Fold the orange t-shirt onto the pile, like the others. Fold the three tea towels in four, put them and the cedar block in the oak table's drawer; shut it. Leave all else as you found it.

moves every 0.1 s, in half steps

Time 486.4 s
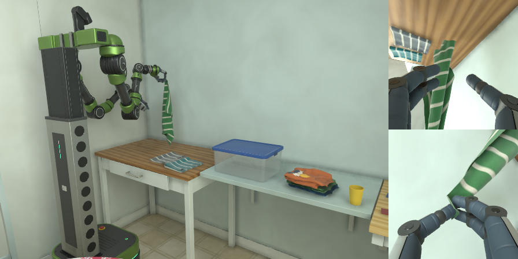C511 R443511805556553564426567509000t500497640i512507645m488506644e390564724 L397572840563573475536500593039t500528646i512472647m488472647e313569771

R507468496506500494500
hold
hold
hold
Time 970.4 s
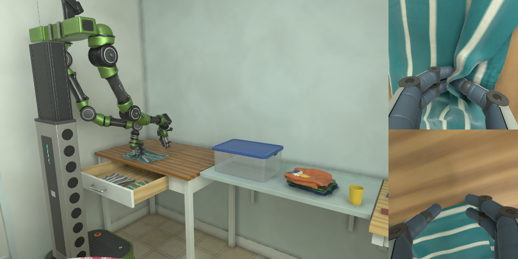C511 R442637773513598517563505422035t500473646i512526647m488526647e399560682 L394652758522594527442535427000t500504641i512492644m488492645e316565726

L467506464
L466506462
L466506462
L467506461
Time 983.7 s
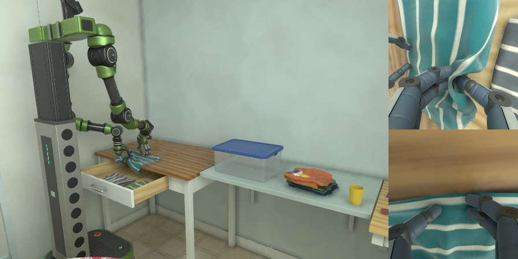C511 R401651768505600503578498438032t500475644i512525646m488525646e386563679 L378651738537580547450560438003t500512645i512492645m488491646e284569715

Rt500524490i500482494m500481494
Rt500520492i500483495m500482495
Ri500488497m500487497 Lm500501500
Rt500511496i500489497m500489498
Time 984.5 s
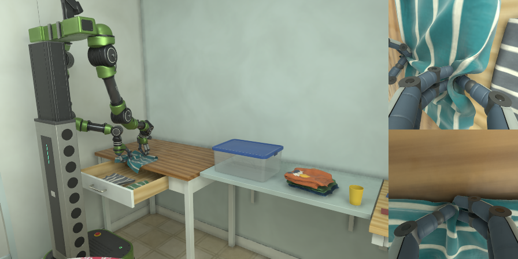C511 R401652768506600503578497438000t500494640i512509644m488509643e386563679 L378651738537580547450560438003t500512645i512492645m488491646e284569715

Rt500508497i500492497m500491497
R499504498499500498500t500512495i500488495m500488496
R499504498t500513493i500487494m500486494
Rt500514493i500486494
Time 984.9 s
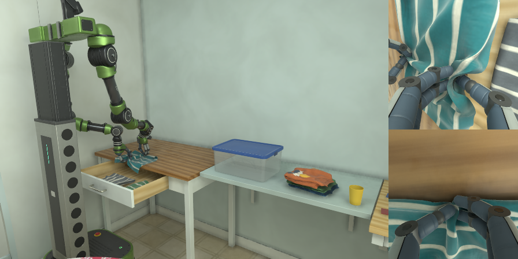C511 R401652768506600502578497438000t500495640i512509644m488509644e386563680 L378651738537580547450560438003t500512645i512492645m488491646e284569715

hold
R499502498
hold
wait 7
R499496498 L501494502
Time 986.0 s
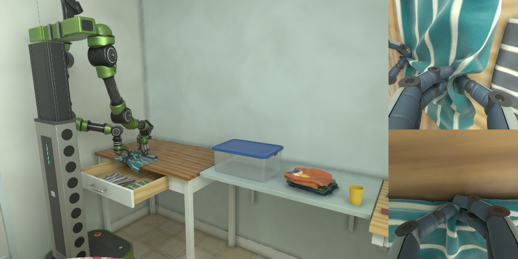C511 R401652768506600502578496438000t500495640i512509644m488509644e386563680 L378651738537580547450560438003t500512645i512492645m488491646e284569715

R501490497501500502500 L501488502
R502482499 L502482503
R503478501502500503500t500514493m500486494 L504480502
R503474501i500487494 L500480500t500496498i500502499m500502499
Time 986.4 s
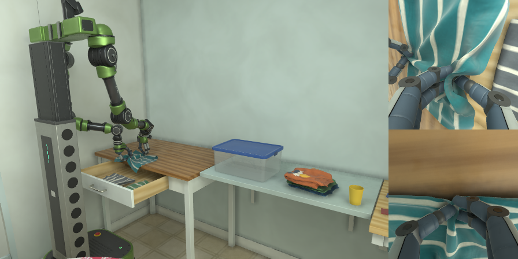C511 R401650768505600502578497438000t500495640i512508644m488509644e386564679 L378649738538580547451561438001t500510644i512492646m488491646e284569715

R503472501502500503500t500514493m500486494 L500476500t500495498i500503499m500503499
R504470502i500486494 L500474500t500494498i500504499m500504499
R504470502504500502500m500485494 L501474502m500504498
R505468504t500515492 L502472503t500493497i500505498m500505498
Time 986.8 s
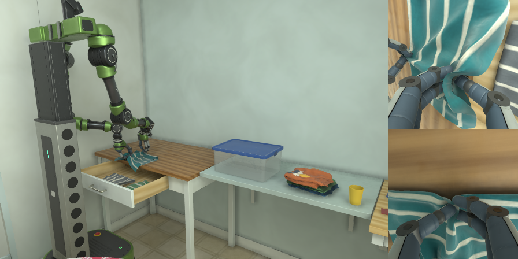C511 R402645768504600504578499438000t500495641i512508644m488508644e386564677 L379645739538579548451561438001t500509644i512492646m488491646e283569715

R506466506501502502500m500485493 L501470506500502500500t500492497i500506498m500506498
R510462508500504500500i500486493m500485493 L504466507500504500500t500491496i500507497m500507497
R511460510500506500500 L503462510500506500500t500490496m500508497
R513460511 L507460512t500490495i500508497m500509497
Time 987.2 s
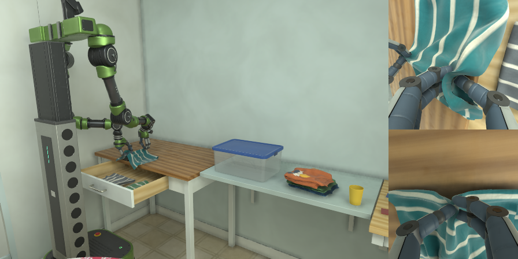C511 R403639770503600504577500436000t500495641i512508644m488508645e386564677 L379640740539580547449561439000t500509644i512492646m488491646e282569715

R514458512500506500500 L506458515502504499500t500489494i500509496m500509496
R515456514 L506456515502504499500t500488494m500510496
R514456512500506500500 L506456515502506499500t500487494i500510496m500511496
R513458511 L506458515502506499500i500511495m500511495
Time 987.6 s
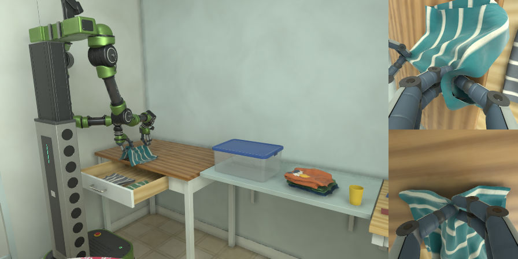C511 R406633772503600504575500434000t500495641i512508644m488508645e387564678 L381633743540579546448561440000t500508644i512492646m488491646e282569715

R513458511500506500500 L506458515t500486493m500512495
R512460509 L505458513502506499500t500485493i500512495
R512460509501506497500 L504460511502506499500t500484492m500513495
R511462507 L503462512503508498500t500484491i500513494m500514494
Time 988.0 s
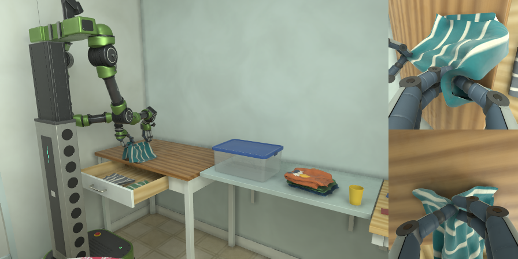C511 R408626774503600504573500432000t500495641i512508644m488508645e388563679 L382626745542578545447562443000t500508644i512492646m488491646e283569714

R511460507501506497500 L503464512503508498500t500483491i500514494
R511462507 L501464513503508498500t500482490i500515493m500515493
R511462507502506499500 L503464512502508499500
R512464504503506498500 L503462512502508499500t500481489i500516492m500516492
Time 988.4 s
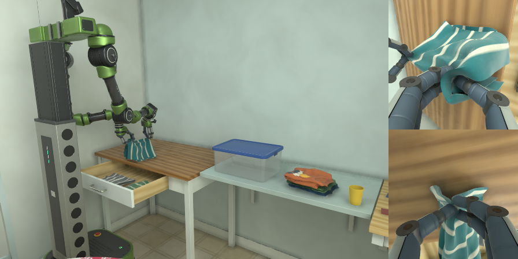C511 R410620775505600504572500430000t500495641i512508644m488508645e388563680 L383620748545577544445563446000t500508644i512492646m488491646e283569714

R512464504 L503462512503508498500t500480489m500517492
R512464504501504497500 L500464512503508498500t500479488i500517492
R510464506501504497500 L500466512503508498500m500518492
R509464504501506497500 L498466513502508499500t500478487i500518491m500518491
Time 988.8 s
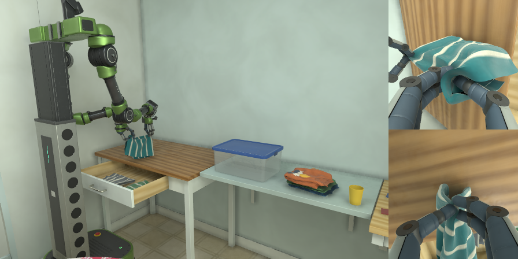C511 R412615776506600505570500428000t500495641i512508644m488508645e388563680 L383615750548576543443565449000t500508644i512492646m488491646e283569714

R509466504 L498466513503506501500
R507476503502504499500 L498474508503504501500
L499486503
R502494499
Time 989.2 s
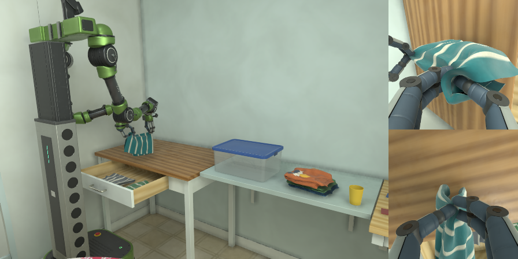C511 R413610777507600505568499426000t500495641i512508644m488508645e389562681 L383610752550576543441566452000t500508644i512492646m488491646e284569714

hold
hold
R499500498
hold
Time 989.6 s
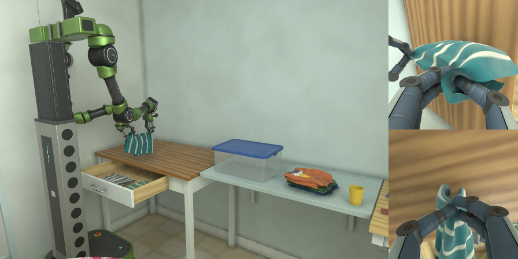C511 R413610777507600506568500426000t500495641i512508644m488508645e389562681 L384610752550575543441566452000t500508644i512492646m488491646e284569714

hold
hold
hold
hold
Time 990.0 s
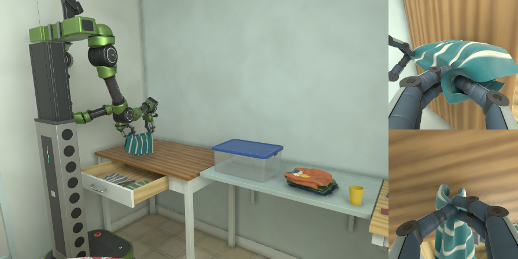C511 R413610777507600506568500426000t500495641i512508644m488508645e389562681 L384610752550575543441566452000t500508644i512492646m488491646e284569714

hold
hold
hold
hold
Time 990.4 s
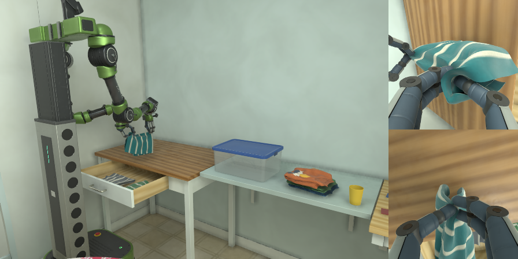C511 R413610777507600506568500426000t500495641i512508644m488508645e389562681 L384610752550575543441566452000t500508644i512492646m488491646e284569714

R504498495500508500500 L493498504502510499500
R508496490500516500500 L490496511503520501500
R510494485501524502500 L485496518504528500500
R510494482503526501500 L486494520505530501500
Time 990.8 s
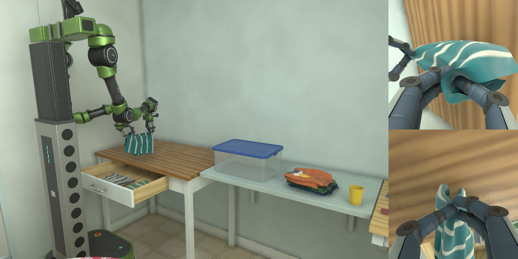C511 R414609776507600505562500422000t500495641i512508644m488508645e389563679 L383610754553575539438566458000t500508644i512492646m488491646e282569714

R510494482503526501500 L486496520505532501500
R510496482503526501500 L487494522505532501500
R510496482501526502500 L487496522505532501500
R508498481501526502500 L487496522505532501500
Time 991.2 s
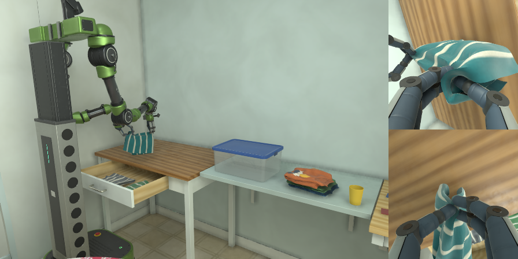C511 R416609773507600505550501413000t500495641i512508644m488508645e387564676 L381609757559574531431567472000t500507644i512493646m488491645e281569712

R508496481501524502500 L489498521505532501500
R507496480503524501500 L490498522507530500500
R507496480504522502500 L492498521508530502500
R505498481505522504500 L493498523509532507500
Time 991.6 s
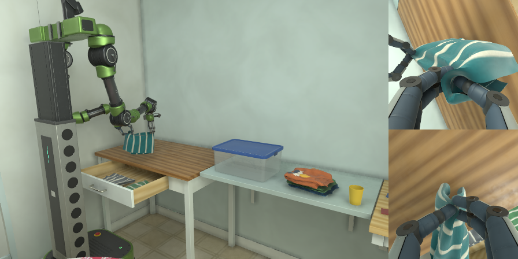C511 R417608770506600505538503407000t500495641i512508644m488508645e386566672 L380609761564573522427567488000t500507644i512493646m488491645e281569712

R504498479506520506500 L493498523510532508500
R503500477506520506500 L494498525510532508500
R502498476506518506500 L496498524509532507500
R499500475507518508500 L497498525509532507500
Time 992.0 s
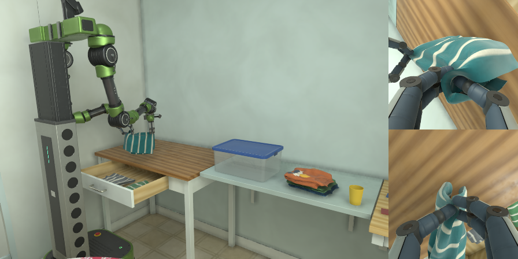C511 R418608767503600508527507404000t500495641i512508644m488508645e385567668 L379609765564575514424564505000t500507644i512493646m488491645e283569712

R498498473507518508500 L497498525510532508500
R496500474507518508500 L498498524510532508500
R495498475507518508500 L500498523510532508500
R494500478507518508500 L502496522509532507500
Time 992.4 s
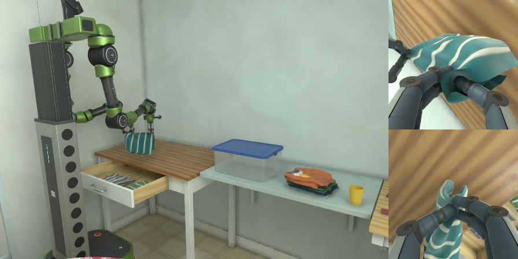C511 R417608763500599512516512402000t500495641i512508644m488508645e383568662 L379609769563577506424561522000t500507644i512493646m488491645e287570714

R494498478509516507500 L502498522510530508500
R492500479508514505500 L502498520510528508500
R492500479509514504500 L505500520510528508500
R489500478509514504500 L505500520510526508500
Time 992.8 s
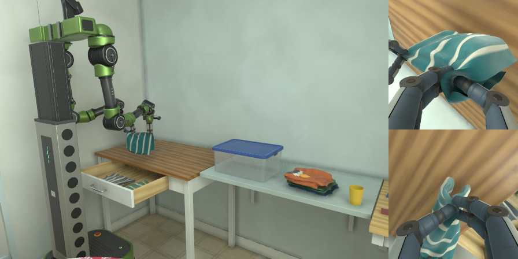C511 R416608760498599516507517402000t500495641i512508644m488508645e380569657 L380609772560580499426556538000t500507644i512493646m488491645e290570717

R489502478511512503500t500516492 L506500522508526509500
R489502478512512504500 L507500519508526509500
R489504478512512504500i500485493 L506502518508526509500
R489504478510512506500m500484492 L506504515510526508500
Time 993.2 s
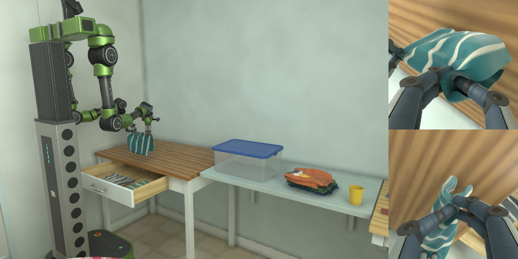C511 R414609757497597523500523403000t500495641i512508645m488508645e377570650 L381609776555583494430550551000t500507644i512493646m488491646e294569719

R487504478509512504500t500516491 L504504511510528508500
R484504477509510504500 L502504508510526508500
R482506474508508502500 L496504500509518507500
R478508471 L489506490
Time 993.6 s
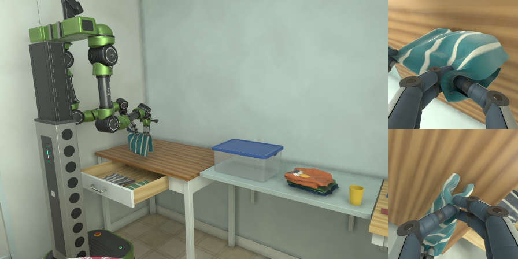C511 R412610754496596528493528404000t500495641i512508645m488508645e374570644 L382610777551586490437545563000t500507644i512493646m488491646e296569721

R476510468504502502500 L481510476
R475512466 L474512469501500502500
R474516464 L468514463
R473518463501498502500 L466518459501498502500
